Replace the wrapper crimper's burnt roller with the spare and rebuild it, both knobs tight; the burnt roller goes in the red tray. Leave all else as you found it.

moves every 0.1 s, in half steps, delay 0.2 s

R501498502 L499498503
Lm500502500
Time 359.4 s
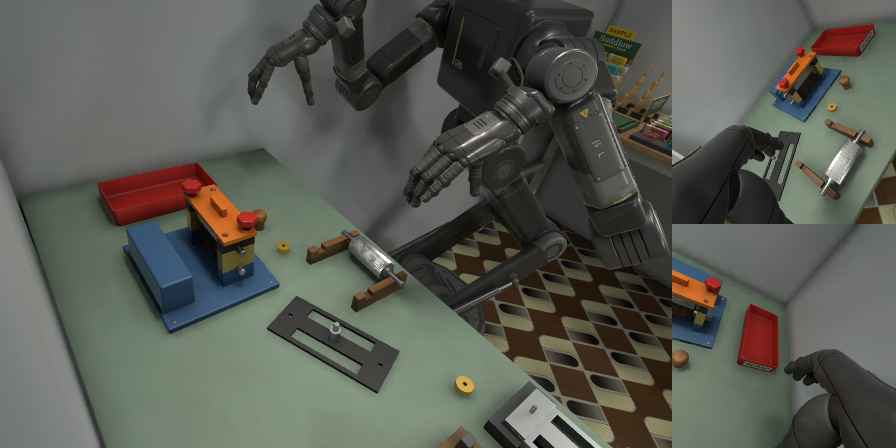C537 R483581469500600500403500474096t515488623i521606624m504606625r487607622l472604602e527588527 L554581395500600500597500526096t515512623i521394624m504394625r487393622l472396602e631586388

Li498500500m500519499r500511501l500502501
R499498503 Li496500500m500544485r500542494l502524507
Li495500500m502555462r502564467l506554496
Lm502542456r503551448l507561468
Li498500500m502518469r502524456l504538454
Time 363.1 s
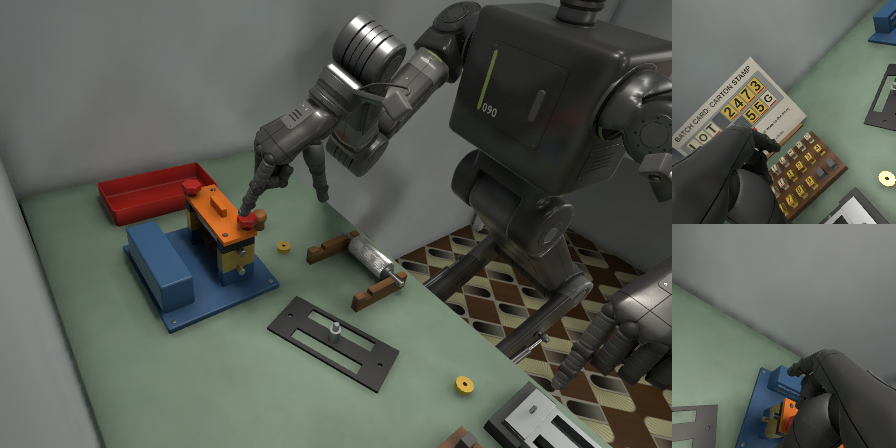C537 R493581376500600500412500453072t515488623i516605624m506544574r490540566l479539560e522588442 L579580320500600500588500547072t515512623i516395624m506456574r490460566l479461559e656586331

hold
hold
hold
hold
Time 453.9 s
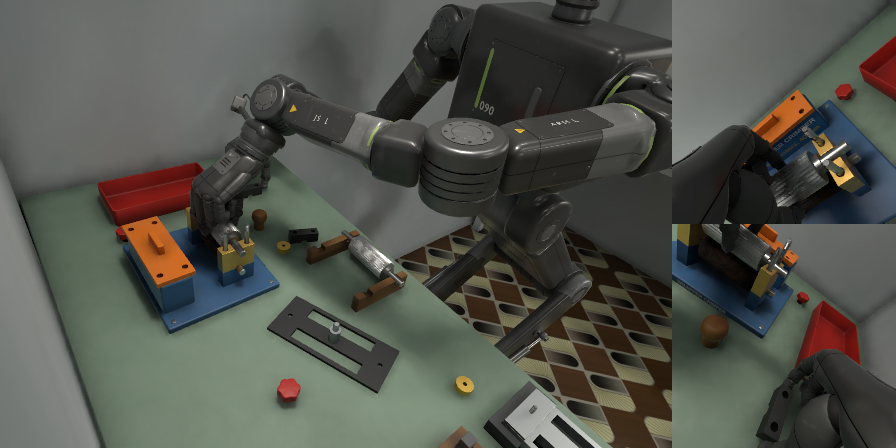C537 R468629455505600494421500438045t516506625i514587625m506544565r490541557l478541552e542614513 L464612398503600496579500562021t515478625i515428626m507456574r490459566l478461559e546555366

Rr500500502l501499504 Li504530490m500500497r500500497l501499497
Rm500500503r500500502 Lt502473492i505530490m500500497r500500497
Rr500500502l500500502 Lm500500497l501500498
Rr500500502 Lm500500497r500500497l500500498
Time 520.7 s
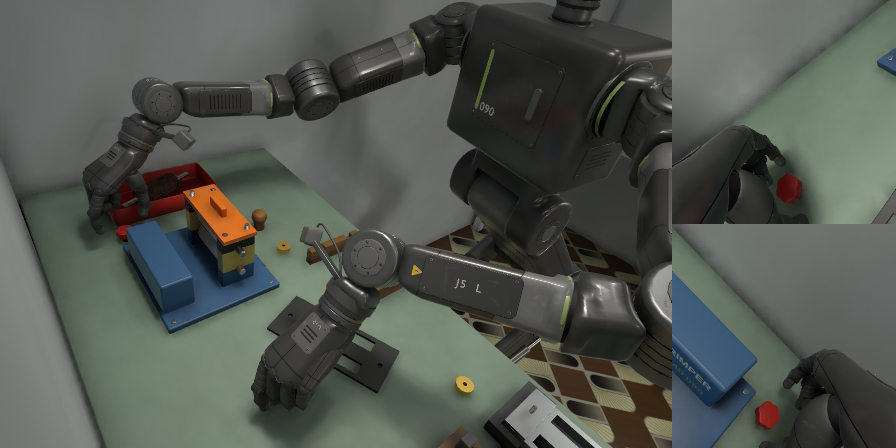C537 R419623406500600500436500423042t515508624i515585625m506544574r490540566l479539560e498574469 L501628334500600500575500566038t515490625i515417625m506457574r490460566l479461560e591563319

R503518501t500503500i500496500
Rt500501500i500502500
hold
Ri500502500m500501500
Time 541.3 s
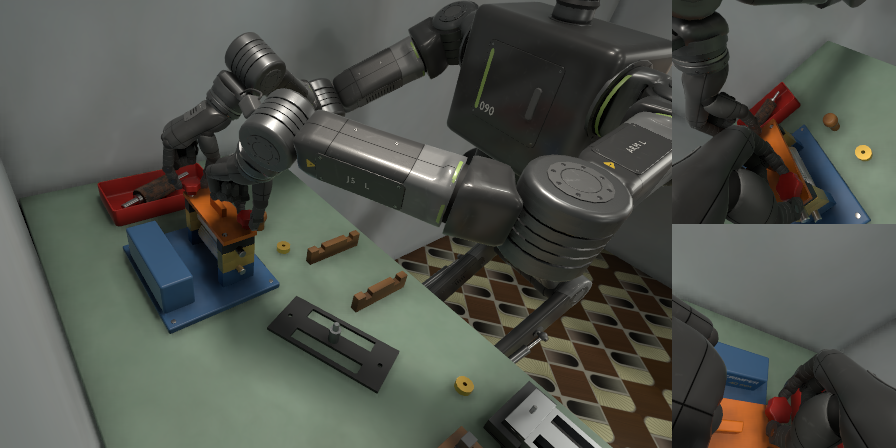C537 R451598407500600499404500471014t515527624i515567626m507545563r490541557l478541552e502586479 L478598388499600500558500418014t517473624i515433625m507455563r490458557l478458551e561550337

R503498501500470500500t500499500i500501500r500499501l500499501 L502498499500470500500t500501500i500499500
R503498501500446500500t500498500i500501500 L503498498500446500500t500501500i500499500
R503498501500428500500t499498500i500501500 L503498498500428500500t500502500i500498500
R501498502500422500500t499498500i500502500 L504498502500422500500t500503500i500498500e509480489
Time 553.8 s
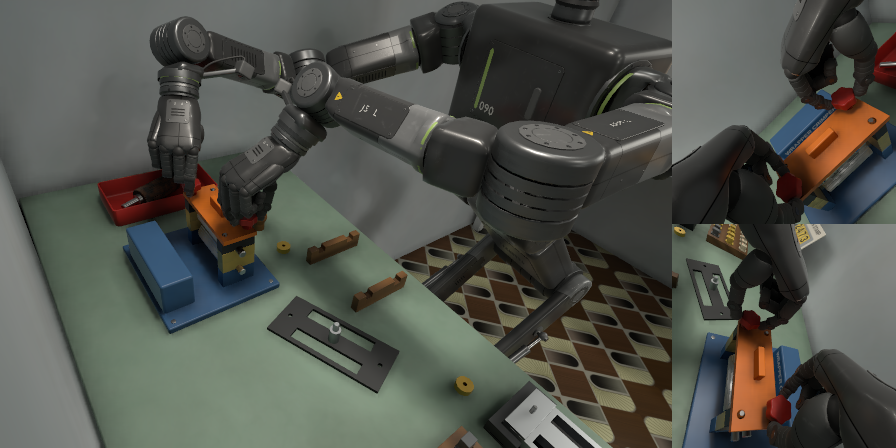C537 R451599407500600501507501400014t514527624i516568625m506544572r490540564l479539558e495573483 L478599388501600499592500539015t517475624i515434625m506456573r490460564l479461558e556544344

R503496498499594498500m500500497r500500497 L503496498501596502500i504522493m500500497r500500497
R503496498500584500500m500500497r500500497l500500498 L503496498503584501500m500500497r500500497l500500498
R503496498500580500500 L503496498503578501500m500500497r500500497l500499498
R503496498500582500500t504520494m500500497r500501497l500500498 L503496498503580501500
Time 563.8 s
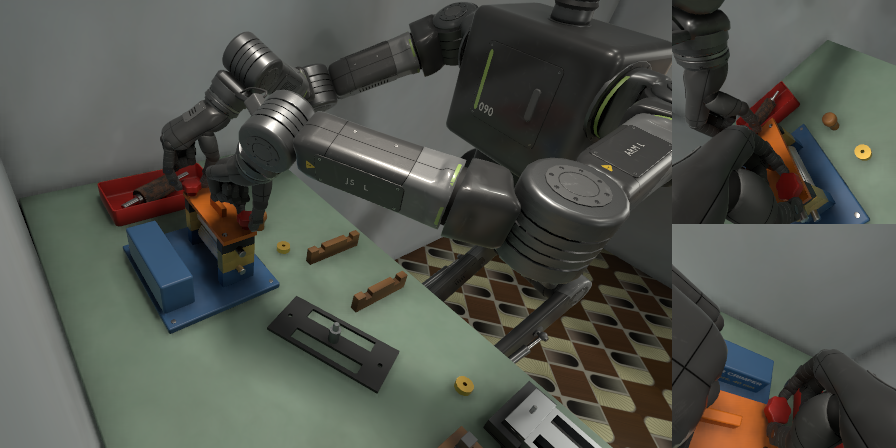C537 R451599407500600499408499460014t514527624i515567625m507544563r490542557l478541551e498581487 L478599388500600500558500418014t516473624i515433625m507456563r490458557l478459551e561551337

R503498498500472500500t499499500i500501500r501499500 L503496498500472500500t500501500i500499500m501501501r500501501l500501501e509486489
R503498498500450500500t499499500i500501500r500499500 L503498498500448500500t500501500i500499500m500501500
R503498501501434502500t500498500i500501500 L502498499500430500500t501502500i500498500
R501498502501426502500t500498500i500502500 L503500501500422500500t501503500i500498500e508484490
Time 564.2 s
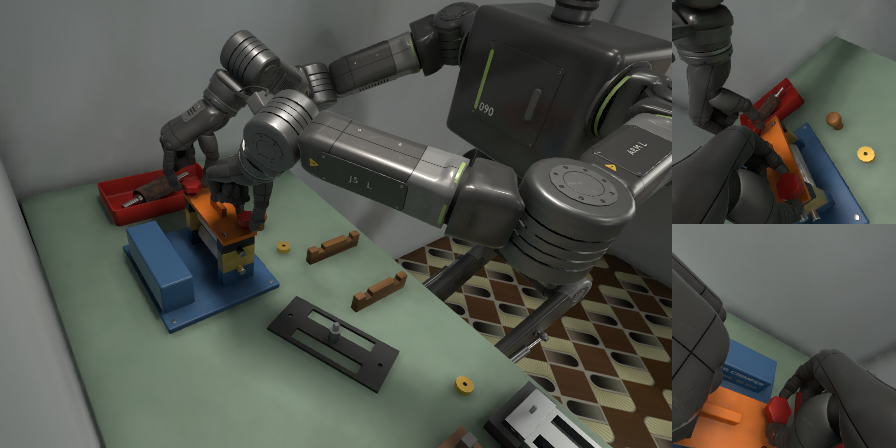C537 R451599407500600499412500452016t514525625i514568626m507544562r491542556l478541551e498580488 L478599388500600500565500424016t515475624i515432626m507456563r490459557l478459552e562550336

R499498503500422500500t500495500i500505500m500500504r500499502l500499502 L503498501500418500500t500504500i500497500e500500500
R500498500497420499500t500496500m500499506r500499506l500499503 L503498501501414502500
R500496500497414499500t501498500i501502500m499501507l501497504 L501496502501406502500m500500504r500500502l501501502
R503498501500404500500m499500506l501499505 L501496502500396500500m500500506l501502503
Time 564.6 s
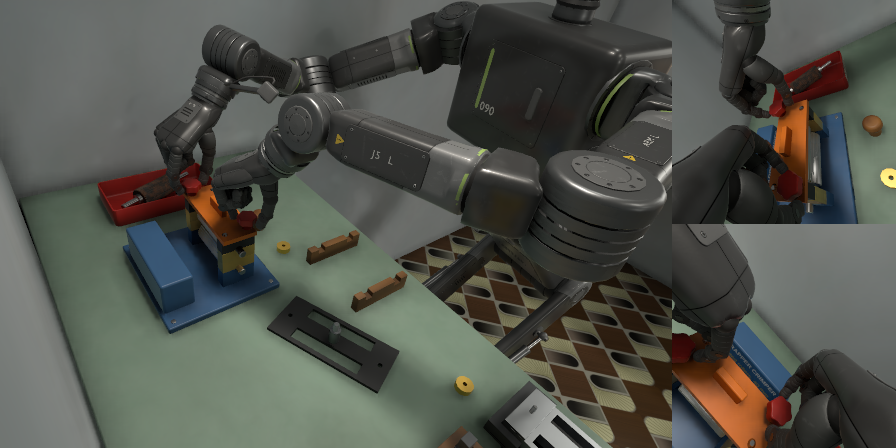C537 R451599407500600501446501416020t514523625i514571626m507544563r490541557l478541551e497577493 L478599388501600499594499467020t516478624i515429626m507456563r490459557l478459552e564546334

R503496501500398500500m500500506r500500502 L501498502500390500500m500500506r500501506l501501506
R503498501500392500500m500499504r500500502l500500503 L501498502498386501500m499500506r500501504e443500576
R502496499498402501500m500500502r500500502 L503498501497396499500m499500505l500500503
R503496498498420501500r500500502l500500502 L503496501497414499500m500500502r500500502l500500502
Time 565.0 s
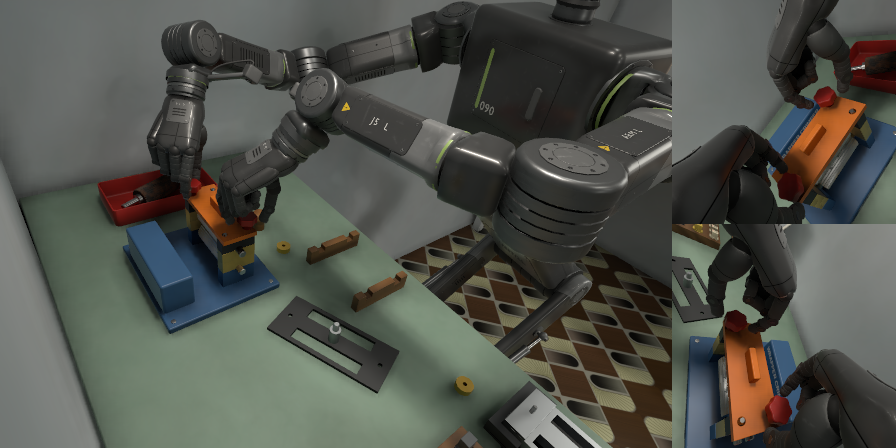C537 R451599407500600500508500400023t515521625i515573626m506543572r490540563l479539557e494571487 L478599388500600501593500536022t516479624i515427626m507456568r490459560l479461555e558546341

R503496501499436503500r500500502 L504498499499430498500m500500502r500500502
R504496499501442502500m500500501 L506498501499438498500m500500502r500500502e474504557
R504496499501464502500 L506498501500462500500r500500502
hold
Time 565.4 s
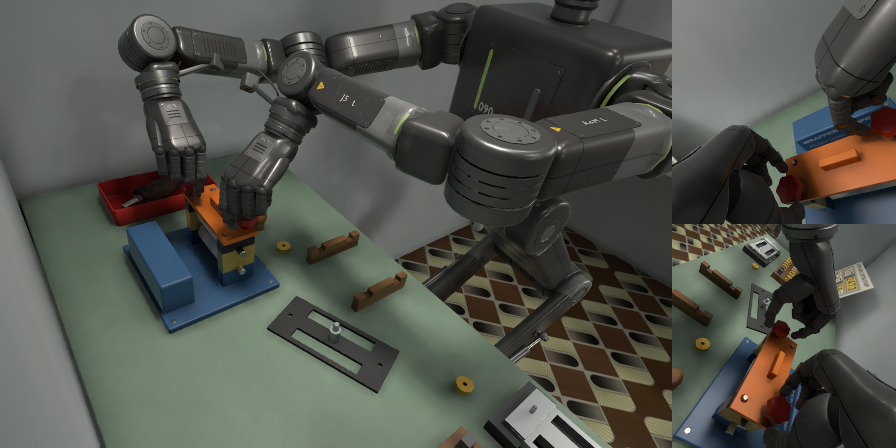C537 R451599407500600499563499422023t515521625i515573626m506543574r490540565l479539559e492560471 L478599388500600500554500584022t516479624i515427626m506457572r490460564l478461559e549547355

R504500502501498502500
hold
hold
hold
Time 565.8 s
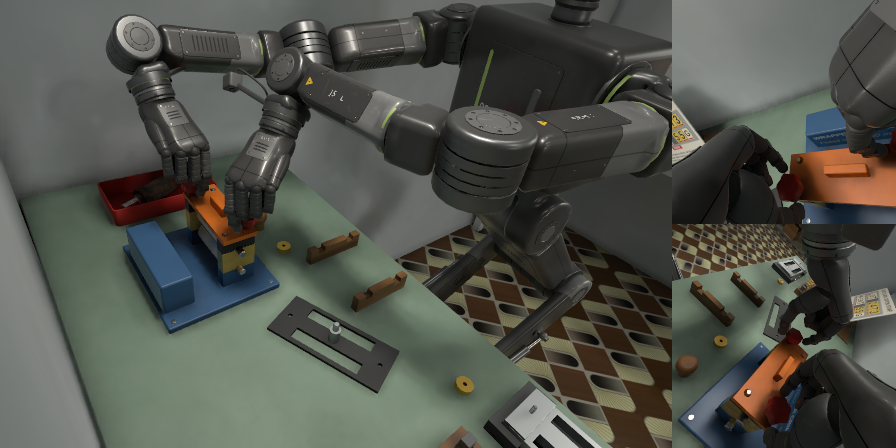C537 R451599407500600499575500433023t515521625i515573626m506543574r490540566l479539560e493555463 L478599388500600500539500592022t516479624i515427626m506457574r490460566l478461559e547547359

hold
hold
R506496501
hold
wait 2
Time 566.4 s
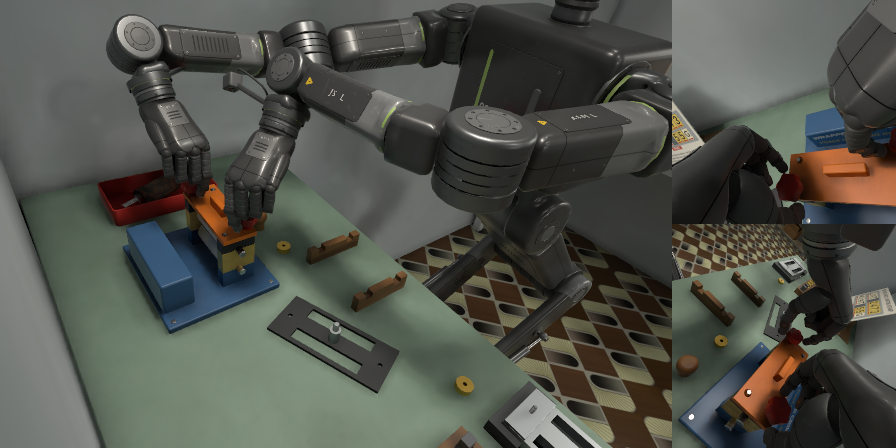C537 R451599407499600500575500433023t515521625i515573626m506543574r490540566l479539560e493555464 L478599388500600500539500592022t516479624i515427626m506457574r490460566l478461559e547547359

R504498499500510500500t500507500i500494500 L502498499500510500500t499495500i500507500
R504498499500526500500t500512500i500488500 L502498499500526500500t500489500i501513500
R503498501500552500500t500513500i500488500 L502498499500550500500t500488500i501513500
R503498501500574500500t500502499i500498499 L503498498500572500500t500499500i500503499e531490440
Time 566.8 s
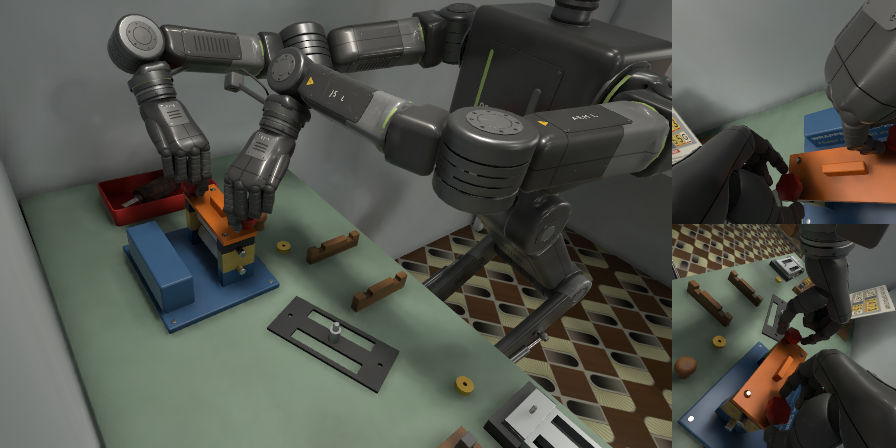C537 R451599407500600500571500430018t515524625i516570626m506543574r490540566l479539560e493556465 L478599388500600500544500590018t515477624i515430626m506457574r490460566l478461559e548547358

R503500501500590500500t502509497i501491497m500500498r500500499l500500499 L503500498500590500500t500492497i501510496m500500499r500500499
R503500501499602498500t503517494i502483494m500500497r500500497l500500497 L503500498502602499500t500484495i503518494m500500497r500500497l501500497
R503498501497610499500t504521493i503479493l501500497e513546583 L504500499502610499500t501478493i504522492e552500428
R504498499498612501500m500500497r500500497 L504498499500612500500t500478494m500500497r500500497
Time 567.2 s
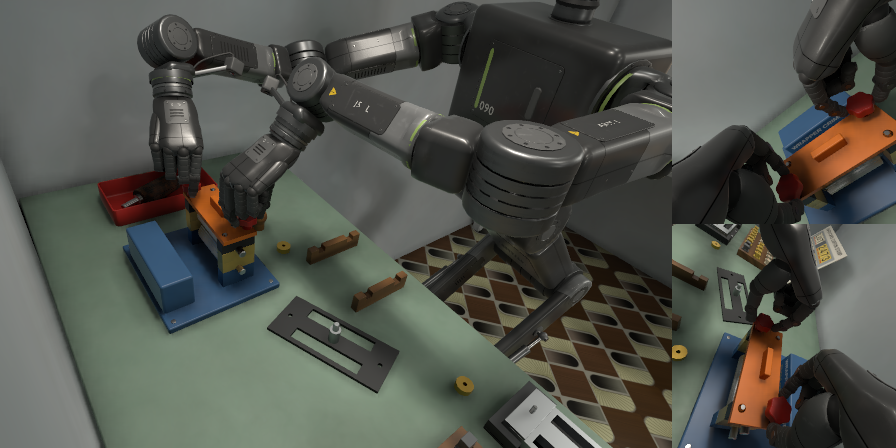C537 R451599407500600501526501403014t514526625i515568626m506543574r490540565l479539559e493568481 L478599388500600499583500555015t516475625i515434626m506457574r490460566l478461559e553546347

R504498499498606501500t503522494i503478493m500500497r500500497l501501498 L504498499501606502500i503522492m500500497r500500497l501500498e537492455
R504496499498596501500m500500497l500500498 L503498498503594501500m500500497l501500498
R504496499500588500500m500500497r499500497l500500498 L503498498503586501500m500500497r500500497l500500498
R502498499500584500500m500500497r499500497l500500498 L503498498502584499500m500500497r500500497l500500498
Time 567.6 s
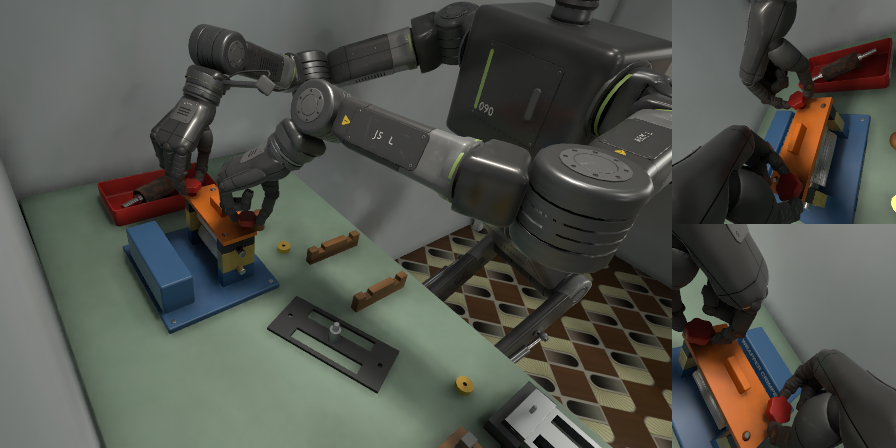C537 R451599407500600500453500412013t513527624i515567625m506543570r491540561l479540556e496575494 L478599389500600499599500483014t516474624i515434625m506457570r490460562l479461556e562545335

R502498499500582500500 L503498498502584499500
R502498499500582500500t504521493m500500497r500501498l500501498 L503498498502582499500m500500497r500499498l500499498
R502498499503560501500 L503498498503558501500
R502496499503530501500 L503498498501528502500
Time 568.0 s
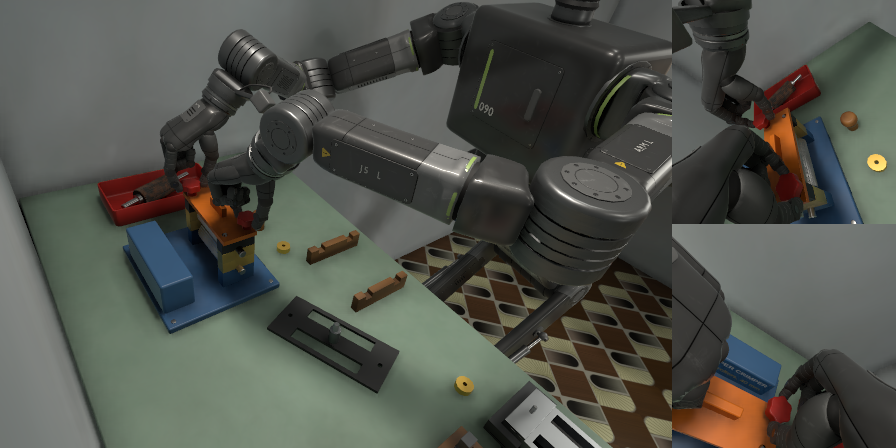C537 R451599407500600499412500453013t514528624i515568625m507543566r490540559l479540553e497578491 L478599389500600499573499431013t516474624i515434625m506457566r490460559l479461553e563548335

Rm500501498r500501498l500501499 L503496498500508500500m500499498r500499499l500499499
Rt503518495i503482494
Rt503511497i502488497r500501499l500501499 L502498499
Rt503510498i502489498m500501499r500502499 Lt499480493m500499499r499499499l500499499
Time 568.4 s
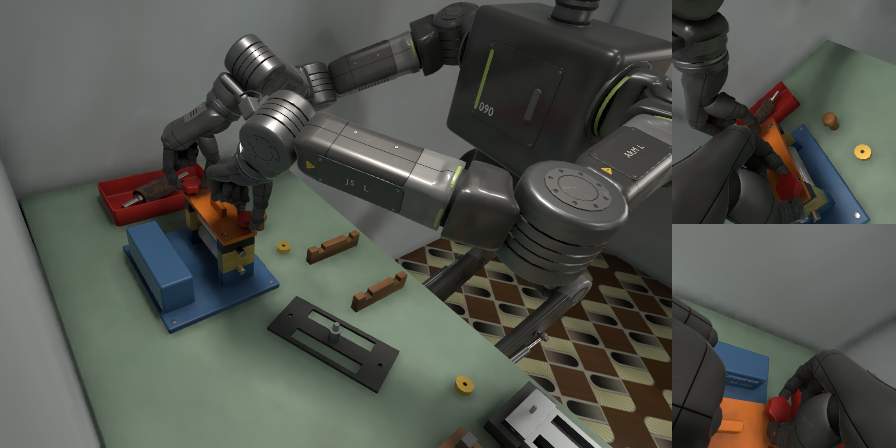C537 R451599407500600500404500471013t514527624i515567625m507544564r490541557l478541552e497579485 L478599389499600500558500418014t516473624i515434625m506456564r490459557l478459552e561552337

hold
hold
Ri501489497 Lr500499499
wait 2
R503498498500490500500t501507498i501493498 L503496498500490500500t499486497i503515496
R502498499500478500500t500502500i500498500 L503496498500478500500t500497499i501504499e508486490
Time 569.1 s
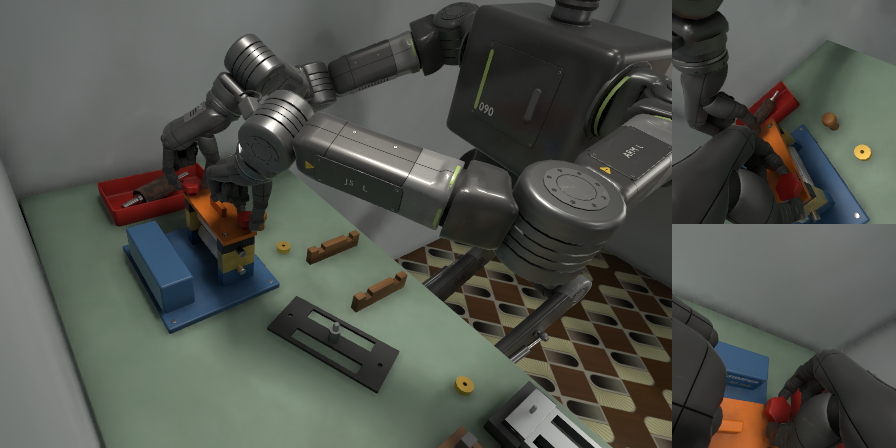C537 R451599407500600500404500471015t515526625i515567626m507545562r490543556l478542551e497579485 L478599389500600500558500418014t516474624i515434625m506455562r490458556l478458551e561552338

R502496499500456500500t500499500i500501500 L502496496500456500500t500501500i500499500
R502496499500434500500t500499500i501502500 L502498496500434500500t501501500i499499500
R503498501498422501500t500498500 L502498499500422500500t501502500i500499500
R501498502498418501500t499498500i500503500 L504498502500418500500t501503500i500499500e502478496
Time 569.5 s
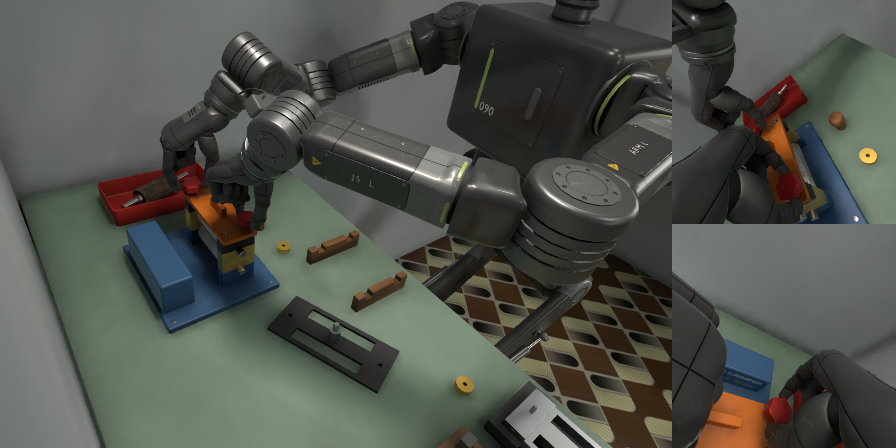C537 R451599407500600500410500457017t515525625i514568626m507545562r490543556l478542551e497578488 L478599388500600500570500428016t516475624i515432626m506455562r490457556l478458551e563549336

R501498502498420501500t500495500i500505500m500499503r500499502l500499501 L503498501500418500500t500504500i500496499m500501503r500501502l500501501
R501498502500414500500t500496500i500504500m500499506r500496503l500500503 L503498501498414501500t499503500i500496499m500501506r500501504l501503503
R500498500500404500500t500498500i500502500r500499505l500499504 L501496502498404501500r500503505l500501504
R500496500500396500500m500500506r500499504l501497504 L501496502501394502500i500499500m500500506r500501506l500501503e454494553
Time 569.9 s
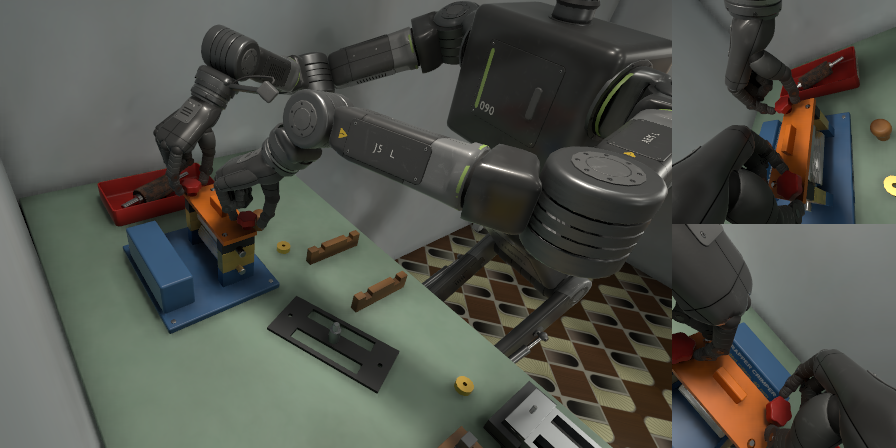C537 R451599407500600500447500415021t515522625i515572626m507545563r490543556l478542551e496576494 L478599388501600500597499476020t516477624i515429626m506455563r490458556l478458551e564545334

R502496499498388501500i500499500m500500506r500501505l501498505 L501498502501386502500m500500506l501501506
R503496501498390501500r500499505 L501498502498390501500m500501505r500500504
R504496499498408501500m500500503 L503498501497408499500e451504577
R504496499500426500500r500500502l500500502 L506498501499426498500r500500502
